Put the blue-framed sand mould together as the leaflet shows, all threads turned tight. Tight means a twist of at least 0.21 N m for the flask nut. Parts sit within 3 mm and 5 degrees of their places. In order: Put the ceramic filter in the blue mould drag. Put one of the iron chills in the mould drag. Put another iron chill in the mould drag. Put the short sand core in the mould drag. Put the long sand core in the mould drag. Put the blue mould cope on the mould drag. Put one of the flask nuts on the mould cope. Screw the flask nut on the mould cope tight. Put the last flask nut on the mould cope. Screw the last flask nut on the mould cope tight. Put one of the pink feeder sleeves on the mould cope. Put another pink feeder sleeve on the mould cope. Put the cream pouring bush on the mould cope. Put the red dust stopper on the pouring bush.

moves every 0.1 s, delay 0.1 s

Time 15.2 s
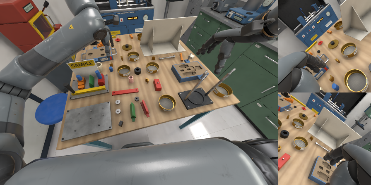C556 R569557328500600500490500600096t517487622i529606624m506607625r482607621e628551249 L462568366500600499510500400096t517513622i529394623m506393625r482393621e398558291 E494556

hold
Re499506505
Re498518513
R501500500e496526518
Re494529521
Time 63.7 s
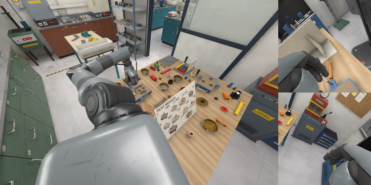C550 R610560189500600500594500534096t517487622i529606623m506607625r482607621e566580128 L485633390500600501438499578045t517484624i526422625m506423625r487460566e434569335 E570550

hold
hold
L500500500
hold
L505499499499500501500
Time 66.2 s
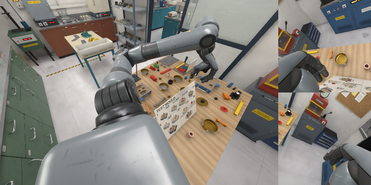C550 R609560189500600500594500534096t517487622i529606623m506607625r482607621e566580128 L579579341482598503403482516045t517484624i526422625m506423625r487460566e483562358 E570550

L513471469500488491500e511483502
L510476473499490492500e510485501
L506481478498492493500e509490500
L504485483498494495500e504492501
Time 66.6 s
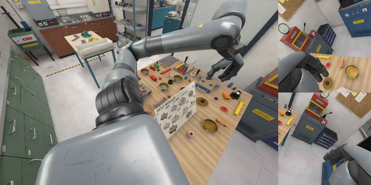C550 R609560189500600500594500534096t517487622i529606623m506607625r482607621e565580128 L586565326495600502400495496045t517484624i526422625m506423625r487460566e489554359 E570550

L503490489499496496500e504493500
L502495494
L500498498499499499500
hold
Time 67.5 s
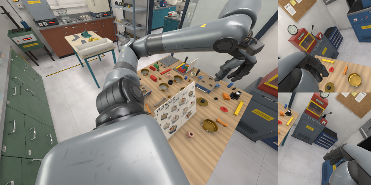C550 R609560189500600500594500534096t517487622i529606623m506607625r482607621e565580128 L587561321500600500400500491045t517484624i526422625m506423625r487460566e490552359 E570550

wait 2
L500500500 B500500499
B500500493
B500500485
R500500499 B500500474
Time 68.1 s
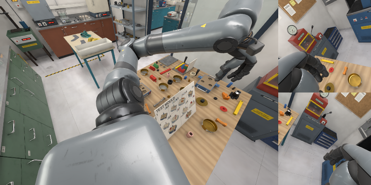C550 R610560188500600500594500534096t517487622i529606623m506607625r482607621e566580128 L587561321500600500400500491045t517484624i526422625m506423625r487460566e490552359 E570550

R500500498 L501500498 B500500466
B500500459
R500500498 B500500452
L500499499 B500500446
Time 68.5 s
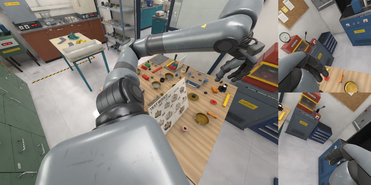C550 R609560188500600500594500534096t517487622i529606623m506607625r482607621e565580128 L587561321500600500400500491045t517484624i526422625m506423625r487460566e491553359 E570550

R499500499 B500500440
L500500499 B500500435
B500500430
B500500425
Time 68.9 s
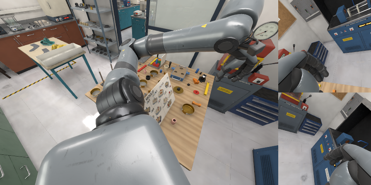C550 R609560188500600500594500534096t517487622i529606623m506607625r482607621e565580128 L587561321500600500400500491045t517484624i526422625m506423625r487460566e491553359 E570550

B500500422
B500500419
B500500417
B500500417
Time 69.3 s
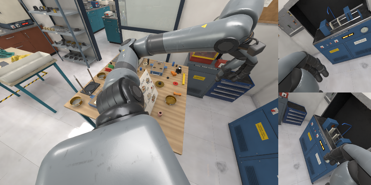C550 R609560188500600500594500534096t517487622i529606623m506607625r482607621e565580128 L587561321500600500400500491045t517484624i526422625m506423625r487460566e491553359 E570550

B500500417
B500500417
B500500418
B500500420
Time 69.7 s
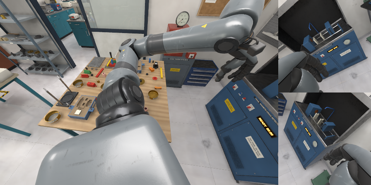C550 R609560188500600500594500534096t517487622i529606623m506607625r482607621e568580130 L587561321500600500400500491045t517484624i526422625m506423625r487460566e487553359 E570550

B500500425
B500500429
B500500434
B500500439
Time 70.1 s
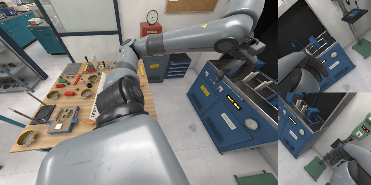C550 R609560188500600500594500534096t517487622i529606623m506607625r482607621e565580128 L587561321500600500400500491045t517484624i526422625m506423625r487460566e491553359 E570550

B500500445
B500500452
B500500459
R500500501 L499500501 B500500467
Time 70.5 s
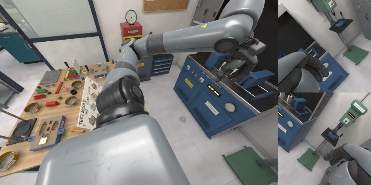C550 R609561188500600500594500534096t517487622i529606623m506607625r482607621e565580128 L587561321500600500400500491045t517484624i526422625m506423625r487460566e491553359 E570550

B500500475
B500500483
R500500502 L499500502 B500500491
hold
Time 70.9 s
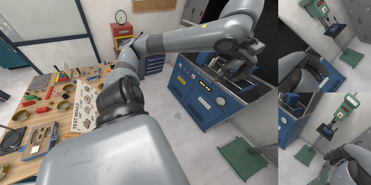C550 R609561188500600500594500534096t517487622i529606623m506607625r482607621e565580128 L587561321500600500400500491045t517484624i526422625m506423625r487460566e491553359 E570550

hold
hold
hold
hold
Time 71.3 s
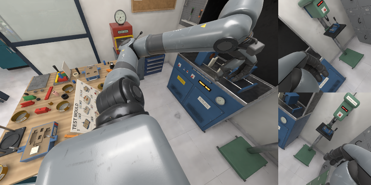C550 R610561188500600500594500534096t517487622i529606623m506607625r482607621e565580128 L587561321500600500400500491045t517484624i526422625m506423625r487460566e491552359 E570550

B501500500
B507500500
B518500500
B531500501
B542500501
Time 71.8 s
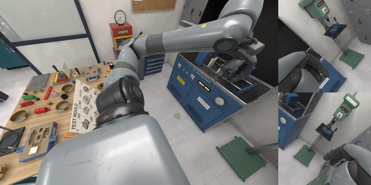C550 R610560189500600500594500534096t517487622i529606623m506607625r482607621e569580130 L588561321501600500400501491045t517484624i526422625m506423625r487460566e495553361 E570550

B551500502
B558500502
B562500503
B562500503
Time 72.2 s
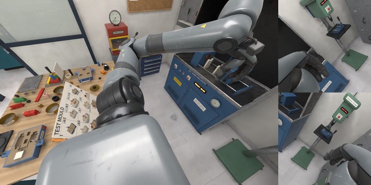C550 R609561188500600500594500534096t517487622i529606623m506607625r482607621e568580129 L587561321500600500400500491045t517484624i526422625m506423625r487460566e493553360 E570550

B559500502
B555500502
B547500502
B537500502
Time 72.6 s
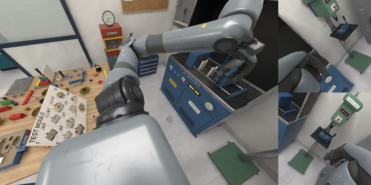C550 R609561188499600500594501534096t517487622i529606623m506607625r482607621e567580129 L587562321500600500400500491045t517484624i526422625m506423625r487460566e492552359 E570550

B525500501
B512500500
B504500502
B503500507
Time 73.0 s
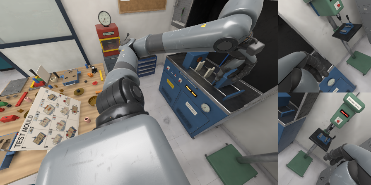C550 R609561188499600500594501534096t517487622i529606623m506607625r482607621e564580127 L587562321499600499400499491045t517484624i526422625m506423625r487460566e489552358 E570550

B506500514
B510500522
B514501529
L504502504 B518501535
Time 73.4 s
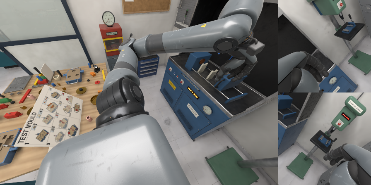C550 R610560188500600500594500534096t517487622i529606623m506607625r482607621e568580130 L587561321500600500400500491045t517484624i526422625m506423625r487460566e490553360 E570550

R501500503 B521501540
B524501545
B527501552
B529502557
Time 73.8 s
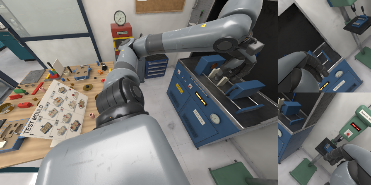C550 R610561189500600500594500534096t517487622i529606623m506607625r482607621e566580128 L587561321500600500400500491045t517484624i526422625m506423625r487460566e490552359 E570550

L501501501 B531502563
B534502566
R500500502 B536502569
B538503574
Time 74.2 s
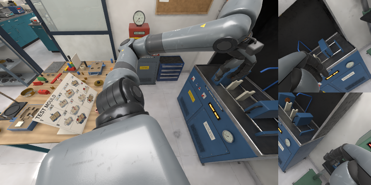C550 R610561189500600500594500534096t517487622i529606623m506607625r482607621e570580131 L587561321500600500400500491045t517484624i526422625m506423625r487460566e488552360 E570550

B539503578
L499500502 B541503579
R500500502 B542503580
B542504582
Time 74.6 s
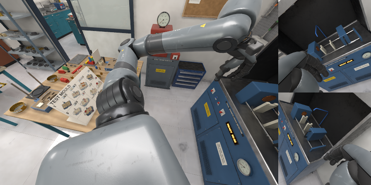C550 R610561189500600500594500534096t517487622i529606623m506607625r482607621e571580132 L587561322500600500400500491045t517484624i526422625m506423625r487460566e488552360 E570550

R500499501 B543504584
B543504584
B543504582
B543504582
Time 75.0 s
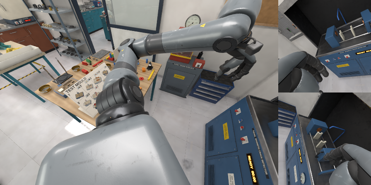C550 R610561189499600500594500534096t517487622i529606623m506607625r482607621e565580128 L587561322500600500400500491045t517484624i526422625m506423625r487460566e490552359 E570550

B542504580
B540504578
B539504575
B538503573
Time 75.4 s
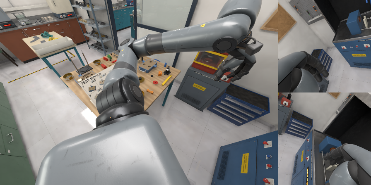C550 R610561189499600500594501534096t517487622i529606623m506607625r482607621e570580131 L587562322500600500400500491045t517484624i526422625m506423625r487460566e487552360 E570550

B536503569
B534503566
B532503562
B530503557
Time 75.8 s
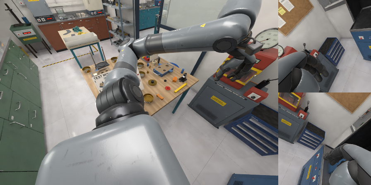C550 R610561189499600500594501534096t517487622i529606623m506607625r482607621e565580128 L587561322500600500400500491045t517484624i526422625m506423625r487460566e489552359 E570550

B527502550
L499499499 B524502544
R498500499 B521502538
B518502533
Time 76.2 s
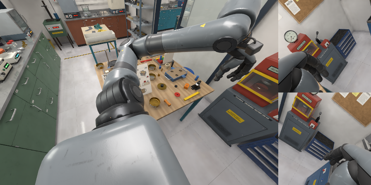C550 R610561189499600500594501534096t517487622i529606623m506607625r482607621e568580129 L587561321500600499400500491045t517484624i526422625m506423625r487460566e489552359 E570550

B514501526
R499499498 L499500499 B511501519
R498499498 B508501515
R498500498 L499499498 B505501510
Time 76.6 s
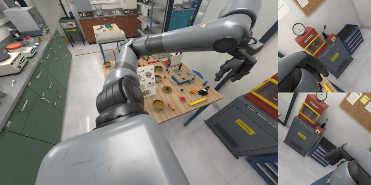C550 R610561189500600500594501534096t517487622i529606623m506607625r482607621e565580128 L587562321500600499400500491045t517484624i526422625m506423625r487460566e490552359 E570550

hold
hold
hold
hold
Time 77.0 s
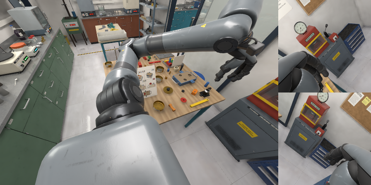C550 R609561188500600500594500534096t517487622i529606623m506607625r482607621e565580128 L587561321500600500400500491045t517484624i526422625m506423625r487460566e490552359 E570550

hold
hold
hold
hold
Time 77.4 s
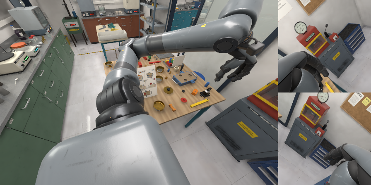C550 R609561188500600500594500534096t517487622i529606623m506607625r482607621e565580128 L587561321500600500400500491045t517484624i526422625m506423625r487460566e490552359 E570550

hold
B500500500
B502500500
B507500500
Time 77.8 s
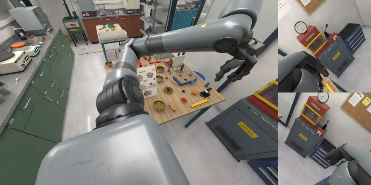C550 R610561188500600500594500534096t517487622i529606623m506607625r482607621e566580128 L587561321500600500400500491045t517484624i526422625m506423625r487460566e491553359 E570550

B514500499
B521500496
B528500493
B534499491
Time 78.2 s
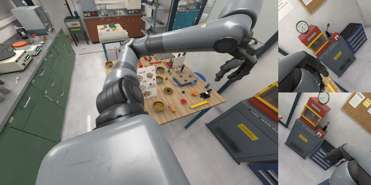C550 R610560188500600500594500534096t517487622i529606623m506607625r482607621e568580129 L587561321500600500400500491045t517484624i526422625m506423625r487460566e493553360 E570550

B539499491
B544499492
B550499493
B555498493
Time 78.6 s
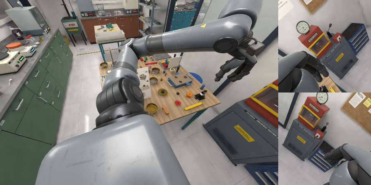C550 R610561189500600500594500534096t517487622i529606623m506607625r482607621e568580129 L587561321500600500400500491045t517484624i526422625m506423625r487460566e494553360 E570550

B559498494
B562498496
B565498498
B568498499
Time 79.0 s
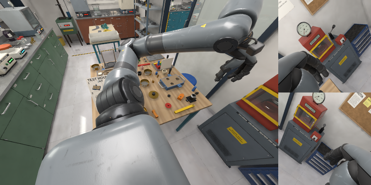C550 R609561188500600500594500534096t517487622i529606623m506607625r482607621e568580129 L587561321500600500400500491045t517484624i526422625m506423625r487460566e494552360 E570550

B570498500
B571499501
B572499502
B572499502
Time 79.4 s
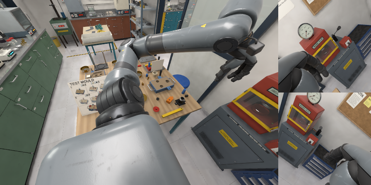C550 R609561188500600500594500534096t517487622i529606623m506607625r482607621e569580129 L587561321500600500400500491045t517484624i526422625m506423625r487460566e494553360 E570550

B571499501
B569499501
B568499502
B565499502
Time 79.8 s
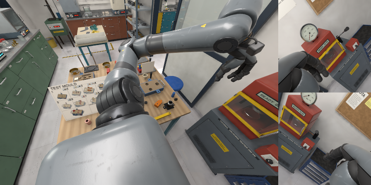C550 R609561188500600500594500534096t517487622i529606623m506607625r482607621e568580129 L587562321500600500400500491045t517484624i526422625m506423625r487460566e494552360 E570550

B562500502
B558500501
B555500500
B550500499
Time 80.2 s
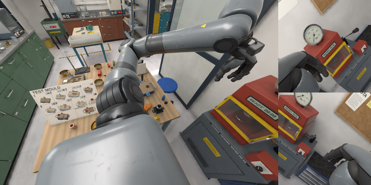C550 R609561188499600500594501534096t517487622i529606623m506607625r482607621e567580129 L587562321500600500400500491045t517484624i526422625m506423625r487460566e493552360 E570550

B544500500
B538500500
B533500500
B527500500
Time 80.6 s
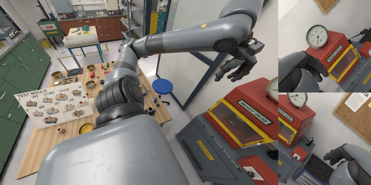C550 R609561188499600500594501534096t517487622i529606623m506607625r482607621e566580128 L587562321500600500400500491045t517484624i526422625m506423625r487460566e491552359 E570550

B520500500
B513500499
B507500499
B502500500
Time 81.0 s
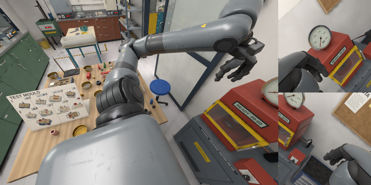C550 R609561188499600500594501534096t517487622i529606623m506607625r482607621e565580128 L587562321500600500400500491045t517484624i526422625m506423625r487460566e490552359 E570550

B500500505
B499500511
B500500519
B500500525
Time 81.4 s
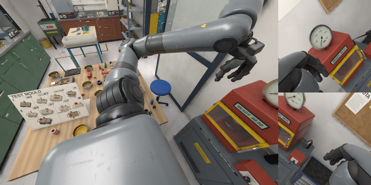C550 R610561188500600500594500534096t517487622i529606623m506607625r482607621e565580128 L587561321500600500400500491045t517484624i526422625m506423625r487460566e491553359 E570550

R501500502 B500500532
B500500537
L498500501 B500500543
B500500548
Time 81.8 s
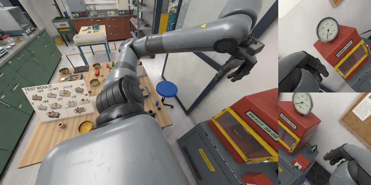C550 R609561189500600500594500534096t517487622i529606623m506607625r482607621e565580128 L587561321500600500400500491045t517484624i526422625m506423625r487460566e490552359 E570550

R500500501 B500500553
B500500557
L500500501 B500500562
B500500567
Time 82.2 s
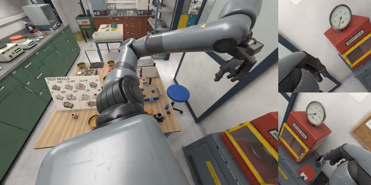C550 R610561189500600500594500534096t517487622i529606623m506607625r482607621e568580130 L587562321500600500400500491045t517484624i526422625m506423625r487460566e487552359 E570550

B500500571
B500500574
B500500577
B500499580
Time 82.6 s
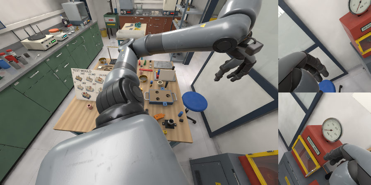C550 R610561189500600500594500534096t517487622i529606623m506607625r482607621e568580130 L587561322500600500400500491045t517484624i526422625m506423625r487460566e486552359 E570550

B500499583
B500499584
R499499501 B500499585
B501499586
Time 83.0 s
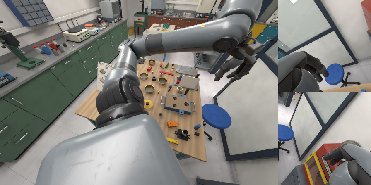C550 R610561189500600500594500534096t517487622i529606623m506607625r482607621e565580128 L587561322500600500400500491045t517484624i526422625m506423625r487460566e490552359 E570550

B501499587
L499500500 B500499587
B500499586
B500499584
